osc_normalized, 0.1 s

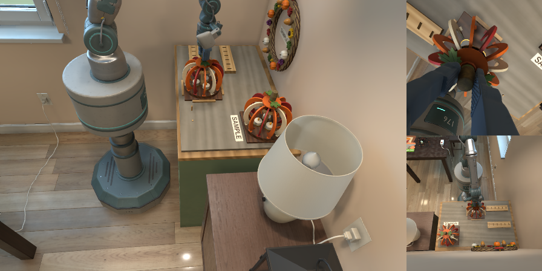R 461 67 1033, 0 -1 -100, 36 -93 1, 24. Base. Camera 321 -987 1755, 10 63 -77, 99 -8 6

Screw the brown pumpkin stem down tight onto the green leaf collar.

[0.000, 0.000, 0.000, 0.006, -0.005, -0.003, 0.19, 0.000, 0.000, 0.000]
